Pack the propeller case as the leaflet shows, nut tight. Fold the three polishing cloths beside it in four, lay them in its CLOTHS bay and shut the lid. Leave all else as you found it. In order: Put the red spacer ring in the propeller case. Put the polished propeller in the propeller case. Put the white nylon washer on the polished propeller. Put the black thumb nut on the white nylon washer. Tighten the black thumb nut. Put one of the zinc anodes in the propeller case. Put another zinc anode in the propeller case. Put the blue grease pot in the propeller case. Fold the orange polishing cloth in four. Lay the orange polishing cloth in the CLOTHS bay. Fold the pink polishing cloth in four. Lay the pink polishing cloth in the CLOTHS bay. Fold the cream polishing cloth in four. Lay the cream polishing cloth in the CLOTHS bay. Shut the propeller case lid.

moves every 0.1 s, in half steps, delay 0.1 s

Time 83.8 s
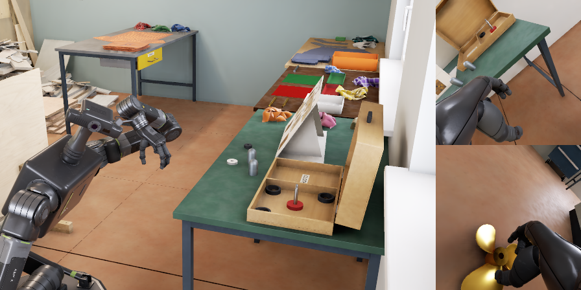C521 R357873537500600500493500400040t515509624i515584625m506543574r490540566l479539559e336754542 L444680662500600500408500539064t515493625i524414626m506413625r490460566l479461559e450671734

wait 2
R500502500499502498500
R500504500e494506513
R500506500500504500500e492508518
R498506501500504500500e494508517
R502508499500504500500e498508518
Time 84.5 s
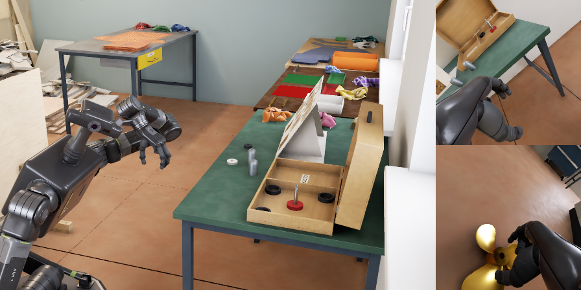C521 R356874537500600500492500400040t515509624i515584625m506543574r490540566l479539559e335755544 L444680662500600500408500539064t515493625i524414626m506413625r490460566l479461559e450671734

R501508502500504500500e498508518
R500508500e498508518
R498508501499502498500
R498508501499502498500
R500508500
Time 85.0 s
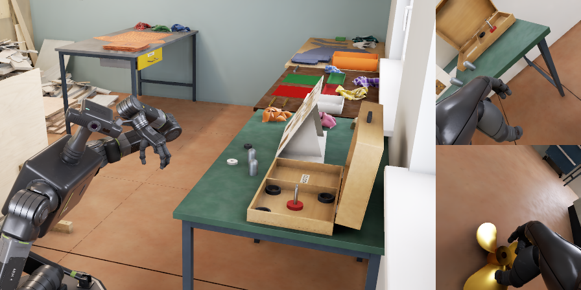C521 R357877537500600500489500401040t515509624i515584625m506543574r490540566l479539559e335757548 L444680662500600500408500539064t515493625i524414626m506413625r490460566l479461559e450670734

R501506497
R500506500
R501508502
R501508502
R502508499
